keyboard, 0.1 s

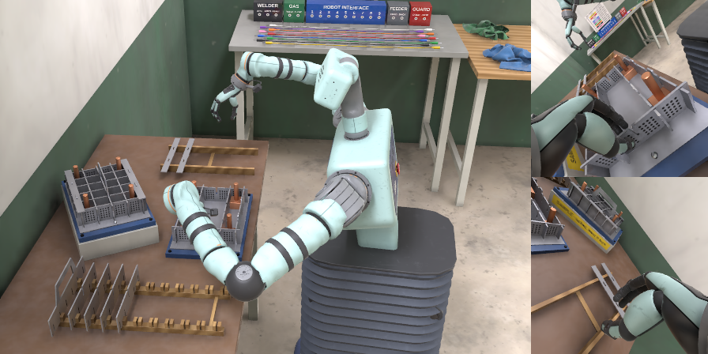R -131 934 1910, 0 100 0, -98 0 -21, 31, tips 13 17 104, 18 61 105, 3 61 105. L -178 1042 1428, 10 99 3, -2 4 -100, 15, tips 13 -25 105, 17 -53 106, 4 -52 106. Base. Camera 1105, 0 52 85, 100 0 0

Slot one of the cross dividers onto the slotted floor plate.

R> x1 L> r5 x1
